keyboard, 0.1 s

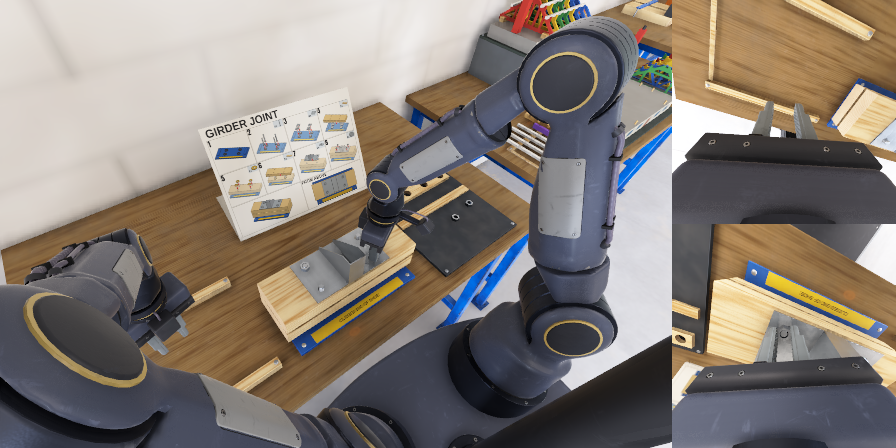R 111 651 478, 0 100 0, -43 0 -90, 18. L -257 589 245, 0 100 0, 62 0 78, 29. Base. Camera 760, 3 76 65, 100 -3 0

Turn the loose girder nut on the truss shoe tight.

R> e12 x18
